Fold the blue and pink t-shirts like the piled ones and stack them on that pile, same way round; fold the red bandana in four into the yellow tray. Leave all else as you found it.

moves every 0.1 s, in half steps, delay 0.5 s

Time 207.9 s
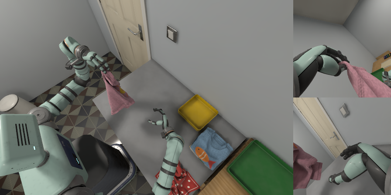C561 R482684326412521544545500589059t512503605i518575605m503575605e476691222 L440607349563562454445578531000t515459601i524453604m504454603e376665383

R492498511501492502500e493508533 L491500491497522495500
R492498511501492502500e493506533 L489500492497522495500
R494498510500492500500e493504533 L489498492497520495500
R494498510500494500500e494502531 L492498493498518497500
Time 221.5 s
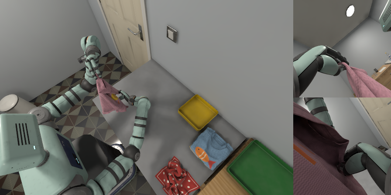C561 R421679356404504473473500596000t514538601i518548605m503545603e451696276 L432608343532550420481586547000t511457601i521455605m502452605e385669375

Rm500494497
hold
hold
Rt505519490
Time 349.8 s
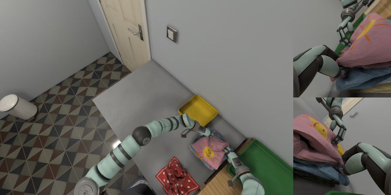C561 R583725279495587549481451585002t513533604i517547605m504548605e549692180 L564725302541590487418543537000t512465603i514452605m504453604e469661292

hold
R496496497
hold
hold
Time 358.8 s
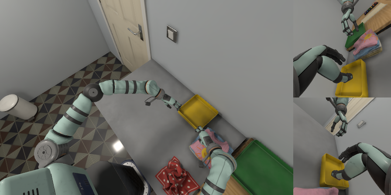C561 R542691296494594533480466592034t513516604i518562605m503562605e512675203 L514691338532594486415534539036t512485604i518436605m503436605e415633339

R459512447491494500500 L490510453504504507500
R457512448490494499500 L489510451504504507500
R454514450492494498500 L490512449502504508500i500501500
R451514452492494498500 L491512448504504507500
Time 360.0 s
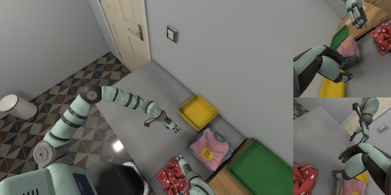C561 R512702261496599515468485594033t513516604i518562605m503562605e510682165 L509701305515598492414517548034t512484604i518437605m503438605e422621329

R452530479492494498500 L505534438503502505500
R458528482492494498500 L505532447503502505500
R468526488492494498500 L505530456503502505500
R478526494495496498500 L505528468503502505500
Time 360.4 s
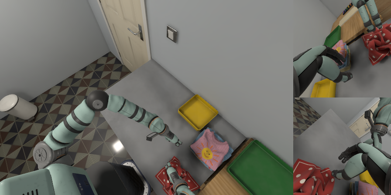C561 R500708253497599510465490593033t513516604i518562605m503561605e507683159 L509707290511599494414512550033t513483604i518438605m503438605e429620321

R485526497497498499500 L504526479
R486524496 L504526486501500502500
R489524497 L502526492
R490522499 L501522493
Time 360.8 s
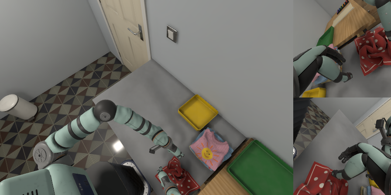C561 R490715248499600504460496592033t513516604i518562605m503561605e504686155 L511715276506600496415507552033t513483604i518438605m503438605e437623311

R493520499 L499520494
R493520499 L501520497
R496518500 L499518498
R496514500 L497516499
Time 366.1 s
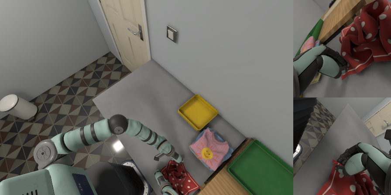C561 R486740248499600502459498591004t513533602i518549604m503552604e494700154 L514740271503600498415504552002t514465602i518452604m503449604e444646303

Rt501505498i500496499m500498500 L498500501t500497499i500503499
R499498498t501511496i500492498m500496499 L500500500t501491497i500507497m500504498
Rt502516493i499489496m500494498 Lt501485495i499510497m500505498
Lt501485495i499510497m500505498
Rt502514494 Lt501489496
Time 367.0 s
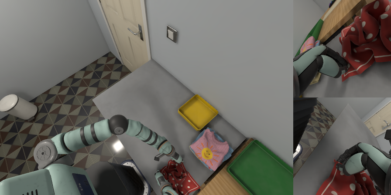C561 R486740247499600502459498591000t513536602i517548604m503548603e494699154 L514740271503600498415504552000t513462601i517455604m503453603e444646303

R497498499t503518491i498486494m500495498 L498498501t500500502i500502501m500503501
R499498498t503519491i498485494m500494498 L500498500i500501501
Lt500500502i500502501m500503501
Rt503520490i499484493m500494497 Lt500497501i500505500m500505501
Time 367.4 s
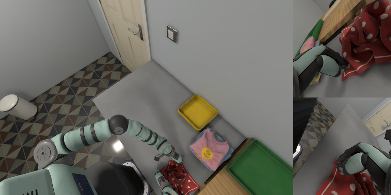C561 R486740247499600502459498591000t513537602i518548604m504547603e494699154 L514740271503600498415504552000t513463602i518454604m503454604e444646303

Rm500493497 Lt500496500m500505500
Li500507498m500505499
Lt501491497i499508497m500504498
Lt502480492i498514494m501507496
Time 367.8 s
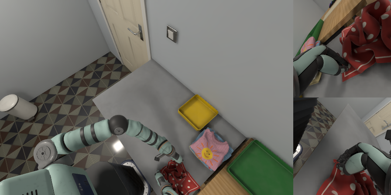C561 R486740247499600502459498591000t513537602i518548604m504547604e494699154 L514740271503600498415504552000t513464604i518454605m503456605e445646302

Lt504471486i497520491m501510495
Lt505470484i497521489m501510494
L497500499m500509495
R497500499
Lm501509495
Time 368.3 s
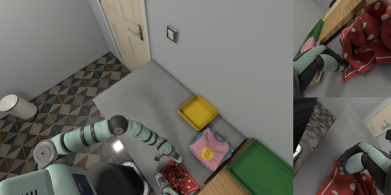C561 R486740247499600502459498591000t513537602i518548605m504547604e494699154 L514740271503600498415504552000t512463605i518457606m503460605e445646302

hold
hold
Lt505473486
L497496502t505474486i497517491
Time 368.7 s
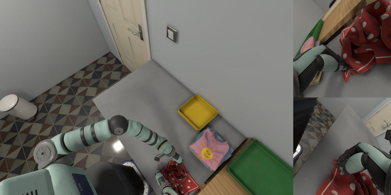C561 R486740247499600502459498591000t513537602i518548605m504547604e494699154 L514740271503600498415504552000t512459604i518461605m504462605e445646302

L497488502498500497500t504484492i498511494m501503497
L497480502497500495500t502498498i499504498m501500499
L496478500497500495500t501514502i500493501m500491501
L497482502t502508502i500498501m501496501
L494488501499500498500t501513502i500493500m500491501
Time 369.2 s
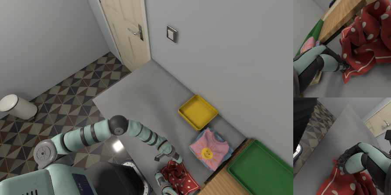C561 R486740247499600502459498591000t513537602i518548605m504547604e494699153 L514740270503600498415504552000t511456603i518460605m503463604e445646302

L494492501t501509502i499499499m500494501
L495494503499500498500t501514502i500491500m500492500
L495494503t500507501i499499500m500496501
Lt500508500i500494500m500492501
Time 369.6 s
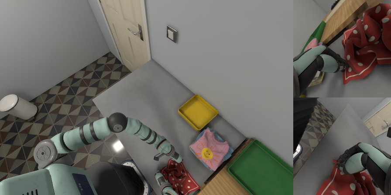C561 R486740247499600502459498591000t513537602i518548605m504547604e494699153 L514737271507600496415507552000t512458602i519456605m503460604e443644306

L494496501t500503500i500499500m500496501
L492496502t500508500i500493500m500492500
Lt500503500i500498500m500498500
L495496503t500507500i500493500m500493500
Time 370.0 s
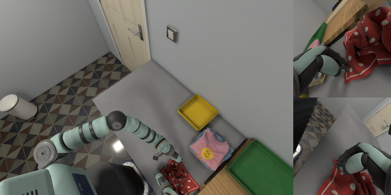C561 R486740247499600502459498591000t513537602i518548605m504547604e494699153 L514736271507600496415508552001t513467604i518453605m503454605e443643307

Lt500502500i500498500m500498500
L497496502t500507500i500493500m500493500
Lt500506500i500494500m500494500
hold
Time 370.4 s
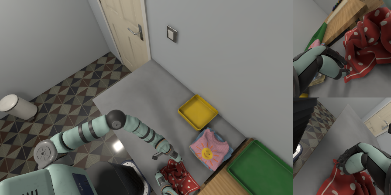C561 R486740247499600502459498591000t513537602i518548605m504547604e494699153 L513735272507600496415509552016t513475604i518446606m503446605e442643308

hold
hold
hold
L497500499
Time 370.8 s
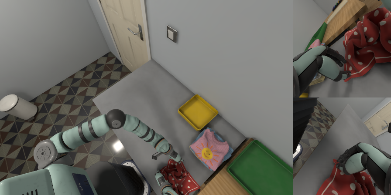C561 R486740247499600502459498591000t513537602i518548605m504547604e494699153 L512735272507600496415509552024t512479604i518442606m503442605e442643308

L497506499
L497510502
L497512502
L498514501
L497514499
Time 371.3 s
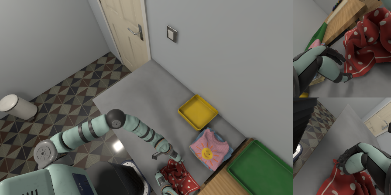C561 R486740247499600502459498591000t513537602i518548605m504547604e494699153 L512735272507600496415509552034t512484604i518437606m503437605e442643308

L497508499
hold
hold
Li500501500
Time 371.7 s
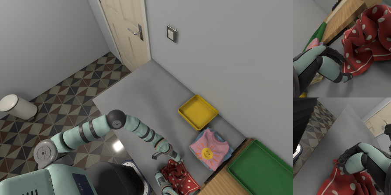C561 R486740247499600502459498591000t513537602i518548605m504547604e494699153 L512738272507600496415509552034t512484604i518437606m503437605e442646308

Lt501494499i500505499m500502499
L499502498500500500500t501486498i499510498m500505499
Lt502478495i499514497m501507498
Lt502475492i499516495m501509498
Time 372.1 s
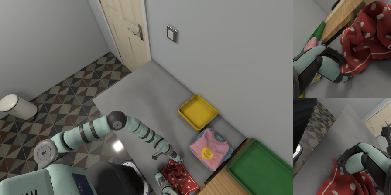C561 R486740247499600502459498591000t513537602i518548605m504547604e494699153 L512740272507600496415508552034t512484604i518437606m503437605e442647308

L498498501500500500500t502481493i500513496m500509498
L498496501t501491497i500507498
L499496498501500502500t500498500i500504499m500504500
Lt500500501i500504500
Lt499514506i500495503m500497503
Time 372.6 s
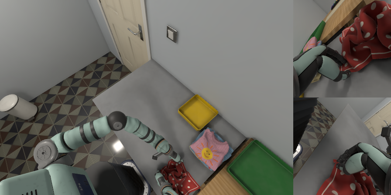C561 R486740247499600502459498591000t513537602i518548605m504547604e494699153 L512740272507600496415508552017t513473602i517446604m503441604e442647307

Lt499513505
Lt499509504i500497502m500499502
L498500501501500502500t500501501i500501500
Lt501495499i500504499m500502499
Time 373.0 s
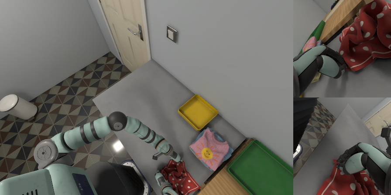C561 R486740247499600502459498591000t513537602i518548605m504547604e494699153 L513740272506600496415507552000t514461599i517453603m504450603e443647306

L499500498t501490497i500507497m500504498
Lt501489496i500507497
Lt501487495i500509497m500505499
L498498501t502486493i499510496m500504498
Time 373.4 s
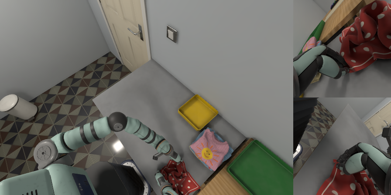C561 R486740247499600502459498591000t513537602i518548605m504547604e494699153 L513740272506600496415507552009t513469603i517449605m504448605e443647306

L498498501501500502500t503483491i499513494m500505497
Lt503483491i499514494m500505498
hold
Li498513494
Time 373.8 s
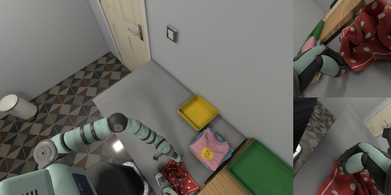C561 R486740247499600502459498591000t513537602i518548605m504547604e494699153 L513740271505600497415506552000t513462602i518454603m504452604e443646305

Lt501508505i498497502m500500502
Lt500508505i498497503m500501502
Lt501506505m500502502
Lt502502503i499502501m500503501
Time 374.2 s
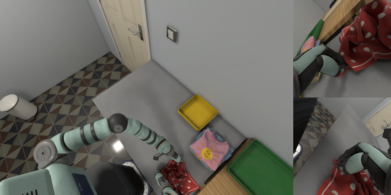C561 R486740247499600502459498591000t513537602i518548605m504547604e494699153 L513740272504600497415505552000t512458600i519455604m503455602e444646304

Lt502500501i500504499m500504500
R498498501 L498500501t502500501m500505500
R497492504 L497494504m501506500
R495484507 L499484510t503493498i498504499m501503499
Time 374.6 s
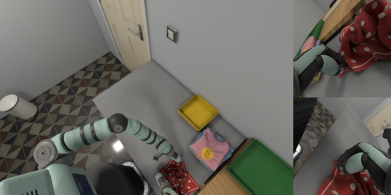C561 R486740247499600502459498591000t513537602i518548605m504547604e494699153 L513740271504600497415505552000t511459602i518457605m503455605e444646304

R493474508i499483493 L499476514t504482492i497511495m501506495
R493468508 L499470514t506473486i497518491m501510493
R493472508t503521489 L499472510t506473485i498519490
Ri500483492m500493497 L497484506
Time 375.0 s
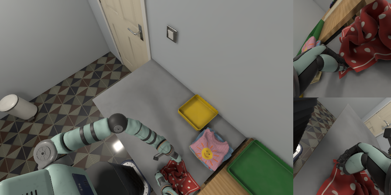C561 R486740247499600502459498591000t513537602i518548605m504547604e494699154 L513740271504600497415505552000t511459604i519459605m503457606e444645305

L497494502t503507501i501498500m501502499
Rt504522489
Li500498501
Lt502494497i499505499m500506498
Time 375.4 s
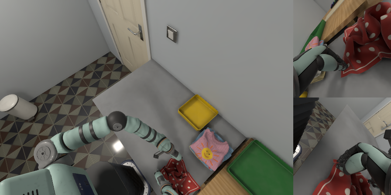C561 R485735249499600502459498591000t512536602i517547605m504546604e496697156 L514735274504600497415505552000t509457603i516459605m503456606e443641306

Lt502498499i500503500m500504498
Lt501502500i501499500m500502499
Lt501504501i501497501m500501499
Li501497501
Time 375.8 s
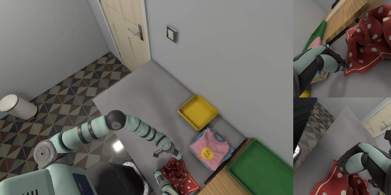C561 R485734249499600502459498591000t512536602i515547605m504546604e497697156 L514734275504600497415505552000t511458603i518460604m503456606e443641306

Lt501502500
hold
Lt500501500i501498501
hold
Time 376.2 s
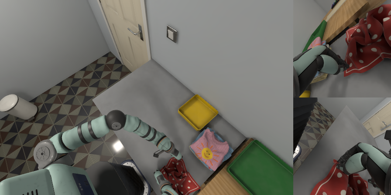C561 R485734249499600502459498591000t512537603i515548605m504546604e497697156 L514734275504600497415505552000t510460603i519461604m503457606e443641306

hold
Lt500501500
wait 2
L502494499500504500500i501498501
L505494497500508500500t499503501i502497501m500499500
L506494494500510500500t499511501i502491502m499494500
L506494494500510500500t499509501i501492502m500497500
L505494497499510498500t499513501i501488502m500492501
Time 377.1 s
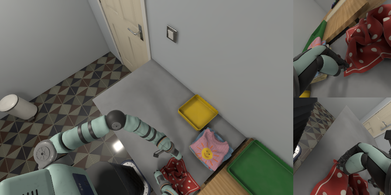C561 R485734249499600502459498591000t512537603i515548605m504546604e497697156 L514734275504600497415505552000t510460602i519460605m502457606e443641306

L504494495499510498500t500504501i500493501m501498500
L503496496500510500500t501507501i500493500m501493500
L503496496500510500500t502501500i499494500m501499499
L503496498500510500500t502506500i500491499m501494499
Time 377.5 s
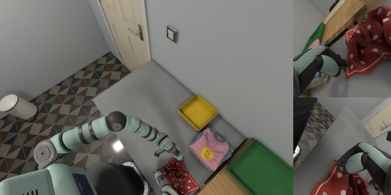C561 R485734249499600502459498591000t512537603i515548605m504546604e497697156 L516733274504600497419504558000t510467603i520456606m502453606e443642305

L503496498500510500500t501500501i499494500m501500500
L503496496499510498500t501505501i499492499m500494500
L501496497499510498500t501501501i499497499m500498501
L501496497500510500500t501507500i499493499m500493500
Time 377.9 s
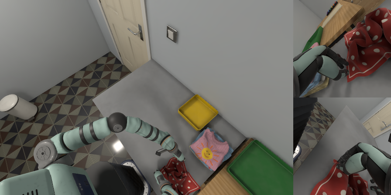C561 R485734249499600502459498591000t512537603i515548605m504546604e497697156 L517733273504600497423505564012t510474603i520452607m503448606e444644304

L501498497502508499500t501506500i499494499m500494500
L499502498t501506500
L500508500
L498516501
